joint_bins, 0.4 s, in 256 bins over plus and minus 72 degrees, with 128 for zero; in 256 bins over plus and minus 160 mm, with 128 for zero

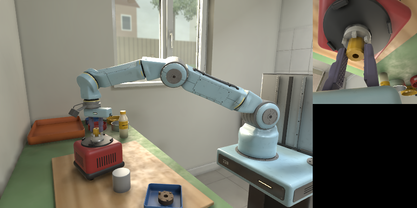R joints 17 60 -21 45 -9 93 69, 691 -279 1038, 0 0 -100, 78 -62 0, 28. Torso joints 579. Base. Camera 787 510 1277, -43 -88 -18, -90 44 -1

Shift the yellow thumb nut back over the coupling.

126 128 122 130 134 128 152 5 128 128 128 128
